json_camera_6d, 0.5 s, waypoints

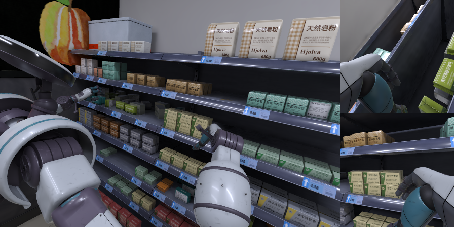R 144 128 812, -41 47 78, 57 -54 63, 74, tips 22 11 153, 30 105 155, 6 106 154. L -577 -148 1391, 46 -3 89, -60 73 34, 50, tips 22 -23 153, 30 -93 155, 6 -94 155. Base. Camera 1501, 10 -96 -26
{"right": {"position": [0.144, 0.128, 0.812], "rotation": [-0.713, -0.700, 0.046, 0.566, -0.536, 0.627], "gripper": 0.074, "thumb": [0.022, 0.011, 0.153], "index": [0.030, 0.105, 0.155], "middle": [0.006, 0.106, 0.154]}, "left": {"position": [-0.577, -0.148, 1.391], "rotation": [0.653, 0.687, -0.318, -0.599, 0.726, 0.337], "gripper": 0.050, "thumb": [0.022, -0.023, 0.153], "index": [0.030, -0.093, 0.155], "middle": [0.006, -0.094, 0.155]}, "base": [0.000, 0.000, 0.000]}

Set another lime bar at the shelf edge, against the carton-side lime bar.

{"right": {"position": [0.144, 0.128, 0.812], "rotation": [-0.713, -0.700, 0.046, 0.566, -0.535, 0.627], "gripper": 0.075, "thumb": [0.022, 0.011, 0.153], "index": [0.030, 0.105, 0.154], "middle": [0.006, 0.106, 0.154]}, "left": {"position": [-0.546, -0.166, 1.436], "rotation": [0.132, 0.970, -0.202, -0.839, 0.218, 0.498], "gripper": 0.051, "thumb": [0.022, -0.022, 0.153], "index": [0.030, -0.093, 0.154], "middle": [0.006, -0.094, 0.155]}, "base": [0.000, 0.000, 0.000]}
